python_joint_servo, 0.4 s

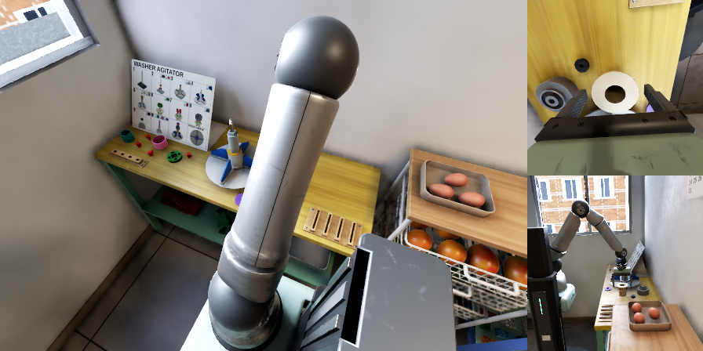R joints 99 28 24 120 -20 35 -61, 121 -424 75, 0 0 -100, 0 100 0, 105. Torso joints 425. Camera -37 80 712, 25 -58 -77, -92 -40 0
arm.servo_j([1.735, 0.497, 0.419, 2.101, -0.348, 0.609, -1.072])
arm.gripper.move(0.105)
torso.move(0.425)

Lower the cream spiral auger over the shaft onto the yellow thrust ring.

arm.servo_j([1.733, 0.497, 0.418, 2.101, -0.348, 0.608, -1.071])
arm.gripper.move(0.076)
